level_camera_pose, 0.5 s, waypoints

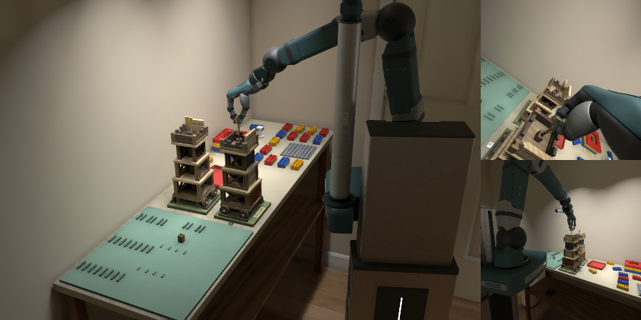R -27 583 1492, -7 100 -1, -85 -5 53, 0, tips 16 40 124, 21 52 125, 4 54 125. Base. Camera 931, -1 44 90, 100 3 0
R493646623493600499415495553000t500500500i500500500m500500500 B500500500

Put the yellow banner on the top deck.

R493647623493600498416495554000t501509497i500495498m500496498 B500500501
